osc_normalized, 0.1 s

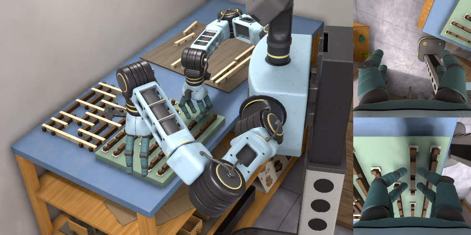R 324 -142 860, 1 0 -100, -94 33 -1, 19, tips 18 -18 131, 19 18 131, -19 18 131, -19 -18 131. L 342 330 1086, 0 0 -100, 0 -100 0, 112, tips 19 65 131, 19 -65 131, -19 -65 131, -19 65 131. Base. Camera -12 1232 1911, 23 -77 -60, -97 -24 -6

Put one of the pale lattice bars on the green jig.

[0.009, -0.099, 0.001, -0.001, 0.000, -0.014, 0.73, 0.000, 0.019, -0.006, 0.000, -0.035, -0.012, 0.000, -0.033, -0.012, 0.000, 0.033, -0.012, 0.000, 0.000, 0.000, 0.000, 0.000, 0.000, -1.00, 0.000, 0.000, 0.000, 0.000, 0.000, 0.000, 0.000, 0.000, 0.000, 0.000, 0.000, 0.000, 0.000, 0.000, 0.000]
